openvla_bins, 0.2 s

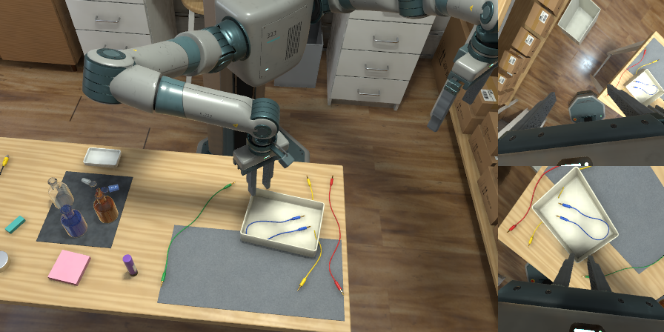R 27 54 1151, -2 61 80, -86 40 -32, 33. L 469 -127 1012, -2 60 80, -77 50 -40, 128. Camera 1041, 2 -61 -80

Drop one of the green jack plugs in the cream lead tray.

117 122 133 128 146 150 65 128 128 128 128 128 128 255
